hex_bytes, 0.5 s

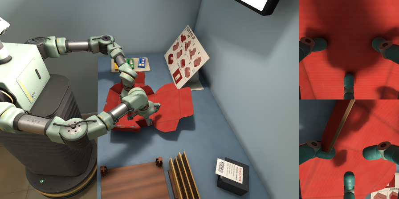R 48 795 611, 29 90 32, -6 -32 95, 45, tips 0 -31 133, 26 15 133, -26 15 133. L -74 854 723, 0 100 0, 89 0 45, 77, tips 0 47 146, 40 -23 145, -40 -24 145. Base. Camera 870, 4 74 67, 100 -5 0

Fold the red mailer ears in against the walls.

B028B06ED81A7C8603AF88008008008008008008008008008007FC7FD8008008006C2800800800800800800800800800800800800
